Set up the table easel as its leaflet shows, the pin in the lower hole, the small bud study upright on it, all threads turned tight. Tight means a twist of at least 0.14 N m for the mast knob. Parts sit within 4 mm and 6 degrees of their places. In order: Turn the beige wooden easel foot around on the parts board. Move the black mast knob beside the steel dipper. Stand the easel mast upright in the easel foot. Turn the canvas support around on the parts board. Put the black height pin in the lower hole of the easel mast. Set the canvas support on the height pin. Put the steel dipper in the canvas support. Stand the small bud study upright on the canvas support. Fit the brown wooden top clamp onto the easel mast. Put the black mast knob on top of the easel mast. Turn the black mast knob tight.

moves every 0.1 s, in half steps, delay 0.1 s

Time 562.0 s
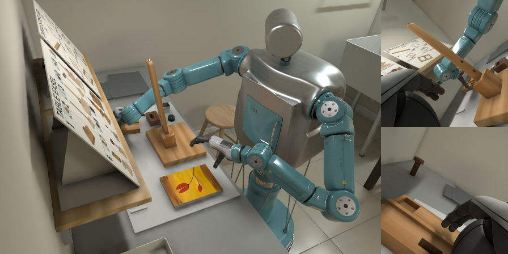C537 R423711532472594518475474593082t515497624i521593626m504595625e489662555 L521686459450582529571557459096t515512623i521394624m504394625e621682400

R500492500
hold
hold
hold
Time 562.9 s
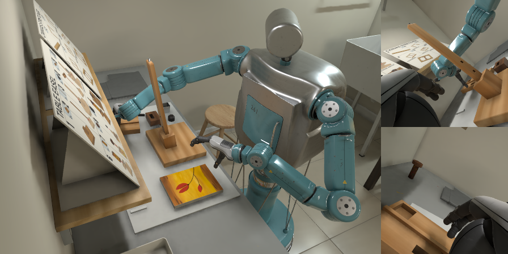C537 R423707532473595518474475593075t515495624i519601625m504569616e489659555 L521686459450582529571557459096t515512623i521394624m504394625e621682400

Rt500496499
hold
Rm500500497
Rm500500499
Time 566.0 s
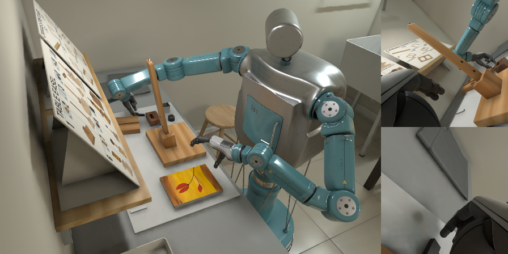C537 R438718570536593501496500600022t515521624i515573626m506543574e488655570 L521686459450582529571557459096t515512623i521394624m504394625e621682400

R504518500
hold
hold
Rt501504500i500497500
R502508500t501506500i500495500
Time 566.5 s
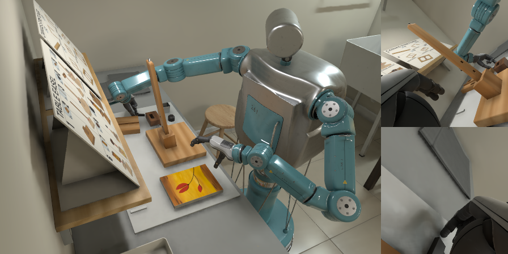C537 R438720571535594501496500600022t515521624i515573625m506543574e488657570 L521686459450582529571557459096t515512623i521394624m504394625e621682400

R502506500
Ri500494500
R500504500t500505500i500494500
R500498500t501508498i501490498
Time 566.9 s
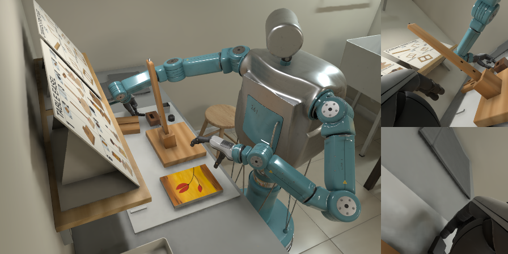C537 R438720571535593501496500600017t515525625i515570626m506543574e488657570 L521686459450582529571557459096t515512623i521394624m504394625e621682400

R500476498t503524493i504475492m500500497
R502446498500498500500t503530489i505470488
R506422497500488500500t502523493i503478493m500500497e498450546
R514416497500478500500t502515496i502486496m500500497e501428558
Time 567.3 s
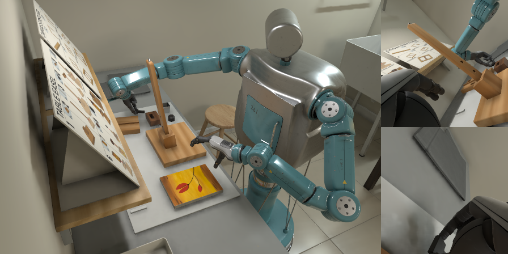C537 R438713570535594502494500600012t515528624i516567625m506544572e488655573 L521686459450582529571557459096t515512623i521394624m504394625e621682400

R522430498500470500500t502511497i501489497m500500497e506436561
R526450496498464500500t502513497i502488497m500500497e513456557
R527464494498462500500t502514496i502487496m500500497e514470549
R527464492500462500500t502516496i502485496m500500497e516474544
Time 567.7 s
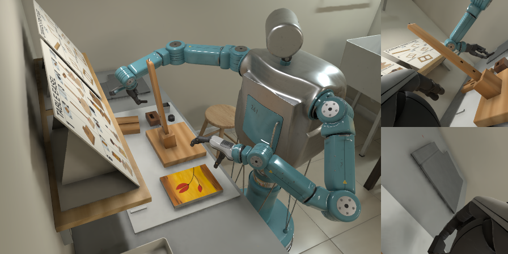C537 R443699570533594510471500596013t515527624i516567625m506544568e489642586 L521686459450582529571557459096t515512623i521394624m504394625e621682400

R527464492500462500500t502518495i502484495m500500497e516476540
R527464492500462500500t502520494i502481494m500500497e517480536
R525468490500462498500e519484536
R525470490498462500500m500501498
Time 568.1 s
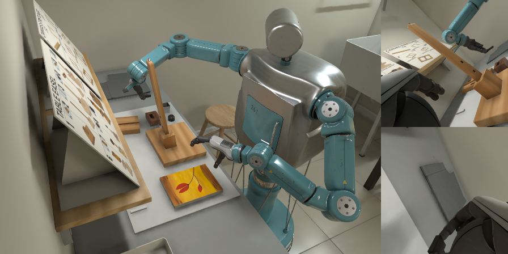C537 R449692569529594519445500584013t515528624i515567625m506544565e493637595 L521686459450582529571557459096t515512623i521394624m504394625e621682400

R525472490498462500500t501517495i502484495
R525472490500462500500t501514496i502487496m500501499
R525472488500462500500t501512497i502489497
R525474488498462500500t501508498i501492498
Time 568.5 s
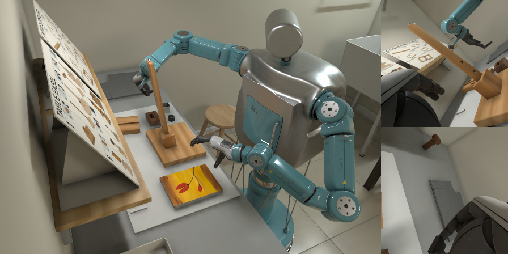C537 R454686567522594526424500565013t515527624i515567625m506545563e497635602 L521686459450582529571557459096t515512623i521394624m504394625e621682400

R525476488498462500500t501509498
R523476488498464500500t501510498i501491498
R523478488500464500500i502490498
R523482486500462500500t501511497
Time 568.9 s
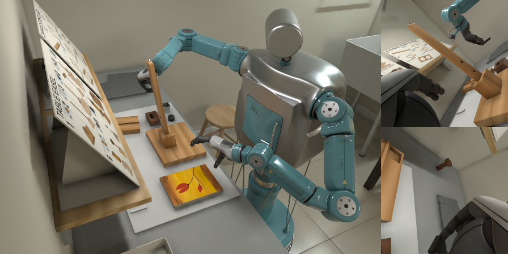C537 R459680565514595530409500542014t515527624i515567625m506545563e501634608 L521686459450582529571557459096t515512623i521394624m504394625e621682400

R523484486498462500500
R523484486498462500500
R523484486498462500500
R523484486498462500500
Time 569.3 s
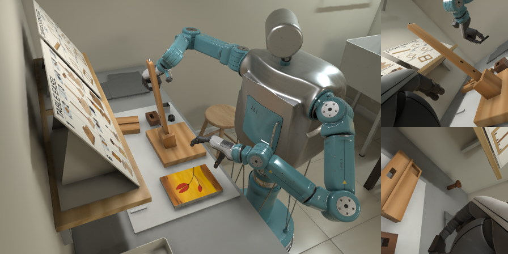C537 R463677562504595532401500514013t515528624i515568625m506545563e506634613 L521686459450582529571557459096t515512623i521394624m504394625e621682400

R523486486498462500500
R521490486498464500500i501489497
R513496489498478500500
hold
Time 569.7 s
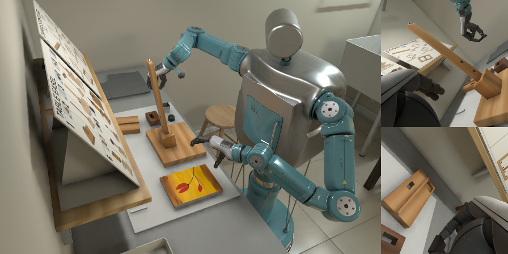C537 R468674559496595531401500488013t515528624i515568625m506545563e511635618 L521686459450582529571557459096t515512623i521394624m504394625e621682400

hold
R500500500500500498500
Rt501512497i502489497
hold
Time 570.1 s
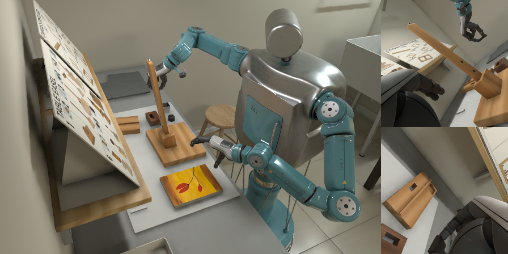C537 R468674558496595530401500486014t515527624i515567625m506545563e512635618 L521686459450582529571557459096t515512623i521394624m504394625e621682400

R502500500500498500500
R509498493500484500500i501488497
R517494488498470500500
R522492484498464500500t501513497
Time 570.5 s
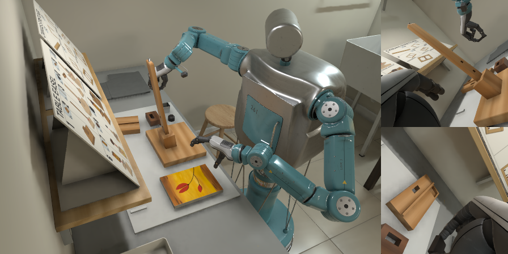C537 R469674557494595530402501479013t515527624i515567625m506545563e512635619 L521686459450582529571557459096t515512623i521394624m504394625e621682400

R522492482498462500500
R522494482498462500500
R522498482498462498500
R520500480498460498500
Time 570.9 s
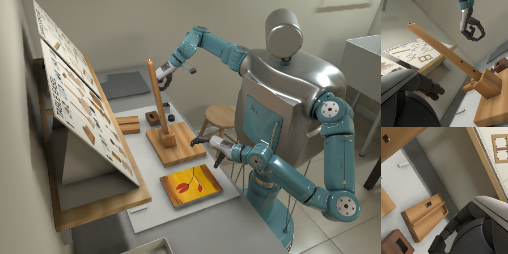C537 R474672554486596526412500453013t515528624i515567625m506545563e518635623 L521686459450582529571557459096t515512623i521394624m504394625e621682400

R518502480498460498500
R518502480496462498500t501511497i502489497
R518502478496462498500e515510509
R520504478498462498500
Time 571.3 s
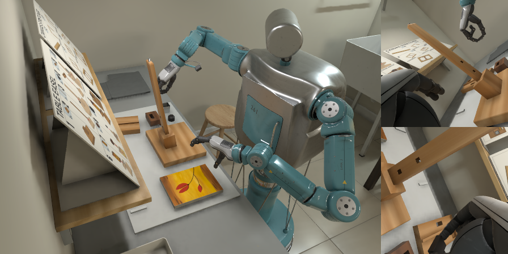C537 R477673549481596520429501429013t515528624i515567625m506545563e522636626 L521686459450582529571557459096t515512623i521394624m504394625e621682400

R520506478498462498500
R520506478498462498500
R518510478498462498500t501513497i502488498
R516512475498462498500i502488497
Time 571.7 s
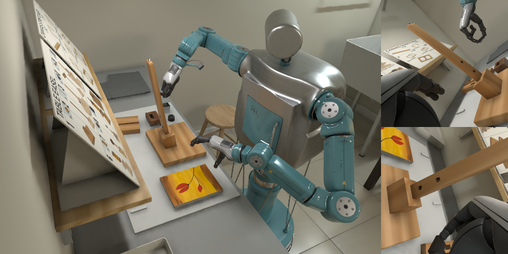C537 R482674544478597513452500412014t515527624i515567625m506545563e525637627 L521686459450582529571557459096t515512623i521394624m504394625e621682399

R517514473498462498500
R517512473500462498500t501512497i501488497
R517512473500462498500
R517514473498462496500t501511497i501489497
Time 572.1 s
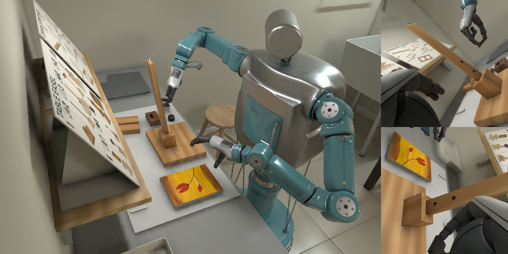C537 R485677538476597506478501402013t515528624i515567625m506545563e524637627 L521686459450582529571557459096t515512623i521394624m504394625e621682399

R517518473498462496500
R515520471500462496500i502490498
R515522469500462498500t501510498
R515522469500462498500i501490498
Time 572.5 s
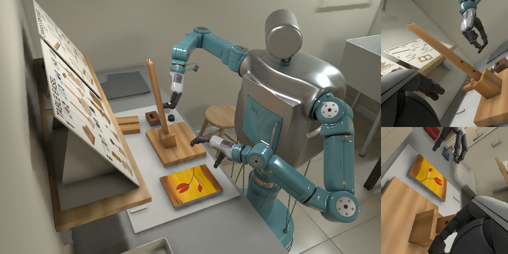C537 R489681532478598499506501400014t515528624i515568625m506545563e519636624 L521686459450582529571557459096t515512623i521394624m504394625e621682399

R515522469500462498500
R515524469500462496500
R513522467500464496500e459494468
R512520461500472498500t501509498i501491498e459490466
